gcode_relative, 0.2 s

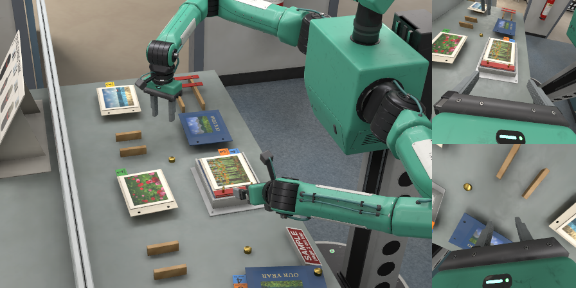R 562 -249 87, 0 2 -100, 70 -71 -2, 50. L 416 215 124, -1 -84 -54, -100 1 0, 110. Base. Camera 924 1451 1170, -25 -79 -57, -96 28 3

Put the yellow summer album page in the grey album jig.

T1 G91 G1 X17.5 Y-50.0 Z-1.0 A-0.1 B-0.3 C6.3 S49.9
